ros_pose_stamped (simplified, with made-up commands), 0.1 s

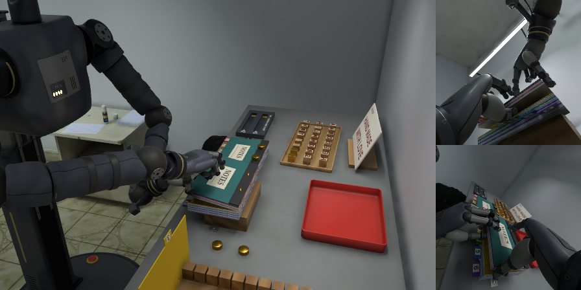R 532 -23 900, 17 38 -91, 37 83 42, 96, tips 16 -12 123, 24 103 125, 6 106 125, -10 40 66, -22 39 59. L 502 29 888, 100 9 0, 0 0 -100, 27, tips 15 -24 125, 24 -66 126, 6 -66 126, -10 -40 65, -21 -39 59. Base. Camera 846 -816 1433, -29 84 -45, 95 32 -2
right_pose: {position: {x: 0.5322, y: -0.0226, z: 0.9002}, orientation: {x: 0.202, y: 0.956, z: 0.210, w: 0.043}}
right_gripper: {position: 0.0960}
right_thumb: {thumb_x: 0.0155, thumb_y: -0.0119, thumb_z: 0.1231}
right_index: {index_x: 0.0237, index_y: 0.1033, index_z: 0.1251}
right_middle: {middle_x: 0.0063, middle_y: 0.1063, middle_z: 0.1254}
right_ring: {ring_x: -0.0096, ring_y: 0.0400, ring_z: 0.0657}
right_little: {little_x: -0.0215, little_y: 0.0394, little_z: 0.0590}
left_pose: {position: {x: 0.5018, y: 0.0288, z: 0.8875}, orientation: {x: -0.524, y: 0.477, z: -0.477, w: 0.521}}
left_gripper: {position: 0.0272}
left_thumb: {thumb_x: 0.0148, thumb_y: -0.0238, thumb_z: 0.1254}
left_index: {index_x: 0.0240, index_y: -0.0661, index_z: 0.1259}
left_middle: {middle_x: 0.0063, middle_y: -0.0659, middle_z: 0.1260}
left_ring: {ring_x: -0.0102, ring_y: -0.0405, ring_z: 0.0653}
left_little: {little_x: -0.0214, little_y: -0.0388, little_z: 0.0594}
base: {forward: 0.0000, left: 0.0000, turn_left: 0.000}

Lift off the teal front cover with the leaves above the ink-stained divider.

right_pose: {position: {x: 0.5321, y: -0.0226, z: 0.9004}, orientation: {x: 0.202, y: 0.956, z: 0.210, w: 0.043}}
right_thumb: {thumb_x: 0.0155, thumb_y: -0.0119, thumb_z: 0.1221}
right_index: {index_x: 0.0240, index_y: 0.1058, index_z: 0.1239}
right_middle: {middle_x: 0.0066, middle_y: 0.1068, middle_z: 0.1252}
right_ring: {ring_x: -0.0097, ring_y: 0.0399, ring_z: 0.0657}
right_little: {little_x: -0.0213, little_y: 0.0394, little_z: 0.0587}
left_pose: {position: {x: 0.5020, y: 0.0289, z: 0.8877}, orientation: {x: -0.524, y: 0.477, z: -0.476, w: 0.521}}
left_gripper: {position: 0.0267}
left_thumb: {thumb_x: 0.0150, thumb_y: -0.0239, thumb_z: 0.1254}
left_index: {index_x: 0.0240, index_y: -0.0651, index_z: 0.1249}
left_middle: {middle_x: 0.0069, middle_y: -0.0652, middle_z: 0.1257}
left_ring: {ring_x: -0.0104, ring_y: -0.0402, ring_z: 0.0659}
left_little: {little_x: -0.0211, little_y: -0.0388, little_z: 0.0595}
